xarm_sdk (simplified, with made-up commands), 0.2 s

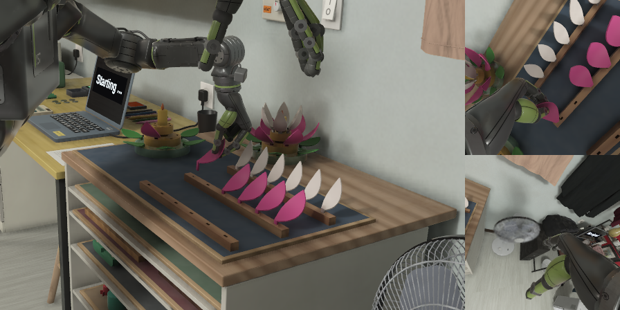R 422 -380 386, 0 -1 -100, 100 0 0, 96, tips 15 -12 123, 21 106 124, 4 106 125, -13 107 122, -28 104 102. L 423 268 85, -52 -11 -85, -82 -20 53, 0, tips 15 -42 124, 23 -54 125, 6 -53 125, -10 -40 59, -21 -39 54. Base. Camera 334 -1086 493, 9 95 -29, 100 -8 4
right.set_servo_cartesian([421.9, -379.8, 386.2, 179.9, 0.3, 90.0])
right.set_gripper_position(850)
right.move_thumb(14.9, -12.0, 123.1)
right.move_index(21.1, 105.6, 124.2)
right.move_middle(3.9, 106.3, 125.3)
right.move_ring(-12.5, 106.7, 121.6)
right.move_little(-28.2, 104.4, 102.2)
left.set_servo_cartesian([422.7, 268.3, 85.3, 147.9, 0.4, -76.9])
left.set_gripper_position(0)
left.move_thumb(15.3, -41.6, 124.3)
left.move_index(23.4, -53.9, 125.2)
left.move_middle(6.3, -52.9, 125.2)
left.move_ring(-9.6, -40.4, 58.8)
left.move_little(-21.1, -39.5, 53.9)
base.move(0.0, 0.0, 0.0)

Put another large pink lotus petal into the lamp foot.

right.set_servo_cartesian([421.8, -379.7, 386.3, 179.8, 0.4, 90.0])
left.set_servo_cartesian([402.4, 310.9, 94.3, 148.9, 0.0, -92.9])
left.move_thumb(17.2, -58.2, 117.9)
left.move_index(21.6, -45.7, 122.1)
left.move_middle(5.5, -44.5, 120.8)
left.move_ring(-9.7, -41.2, 57.5)
left.move_little(-21.1, -40.4, 51.9)
base.move(-0.1, 0.0, 0.0)
